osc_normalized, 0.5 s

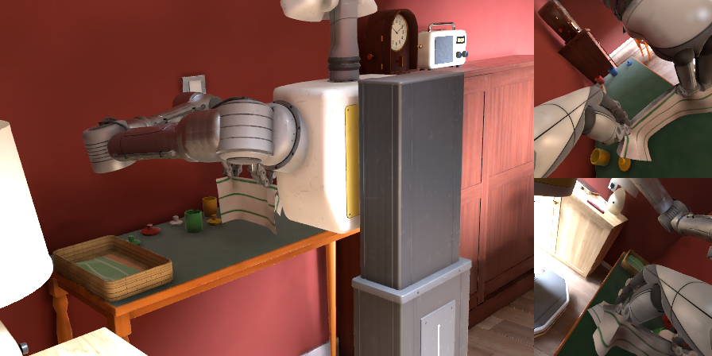R 431 -119 174, 0 0 -100, 1 100 0, 0, tips 19 50 132, 25 62 134, 5 53 135, -12 54 132. L 584 -111 175, 0 -1 -100, 0 100 -1, 0, tips 19 -51 133, 25 -63 135, 7 -52 136, -11 -52 132. Base. Camera -801 976 596, 73 -64 -24, -67 -74 -4

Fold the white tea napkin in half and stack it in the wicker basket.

[0.016, 0.408, 0.002, 0.000, 0.000, 0.000, 1.00, 0.000, 0.000, 0.000, 0.000, 0.000, 0.000, 0.000, 0.000, 0.000, 0.000, 0.000, 0.000, 0.011, 0.403, -0.001, 0.000, 0.000, 0.000, 1.00, 0.000, 0.000, 0.000, 0.000, 0.000, 0.000, 0.000, 0.000, 0.000, 0.000, 0.000, 0.000, 0.000, 0.000, 0.000]
